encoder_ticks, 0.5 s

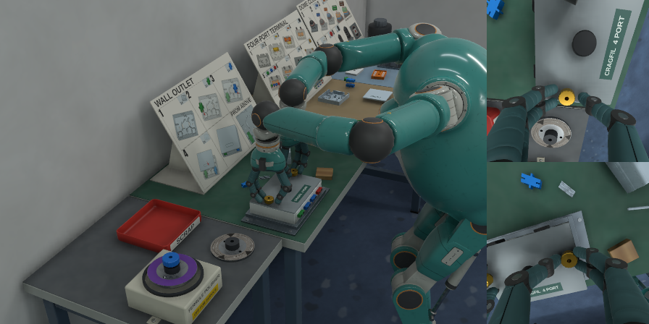R joints 116 0 -68 59 86 -94 -156, 423 214 69, 1 0 -100, -52 -86 -1, 17, tips 0 -18 145, 12 16 146, -12 17 147. L joints 95 91 -73 108 -81 83 -156, 466 357 70, 0 1 -100, -97 25 0, 30, tips 0 24 146, 12 -23 147, -12 -23 147. Torso joints 425. Base. Camera 231 1688 955, 19 -85 -50, -98 -19 -5
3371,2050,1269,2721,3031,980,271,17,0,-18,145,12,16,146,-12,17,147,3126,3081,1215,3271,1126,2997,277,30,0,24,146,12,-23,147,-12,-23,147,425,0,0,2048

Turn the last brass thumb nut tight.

3370,2058,1263,2727,3039,986,946,3,0,-11,142,12,10,145,-12,9,145,3143,3078,1195,3273,1127,2993,960,30,0,24,146,12,-23,147,-12,-24,147,426,0,0,2048
